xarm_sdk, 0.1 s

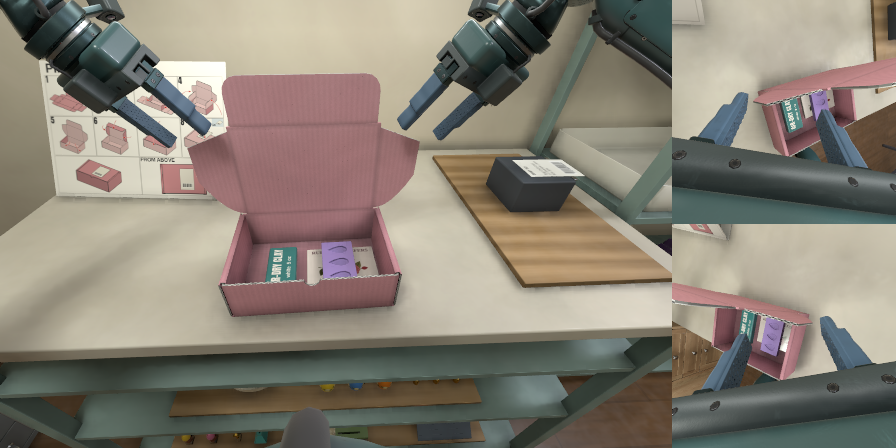R 514 -172 1090, 27 50 -82, 42 -83 -37, 75. L 522 175 1089, 24 -51 -83, -45 -81 37, 75. Base. Camera 115 -7 1235, 78 -7 -63, -8 -100 0
right.set_servo_cartesian([514.0, -172.4, 1090.1, -155.7, -25.6, 15.9])
right.set_gripper_position(583)
left.set_servo_cartesian([521.8, 174.8, 1089.0, 155.8, -25.0, -18.3])
left.set_gripper_position(580)
base.move(0.0, 0.0, 0.0)

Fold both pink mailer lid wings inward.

right.set_servo_cartesian([516.9, -162.5, 1077.1, -155.5, -25.2, 15.4])
left.set_servo_cartesian([524.2, 167.6, 1076.0, 155.8, -24.9, -18.2])
base.move(0.0, -0.2, 0.0)
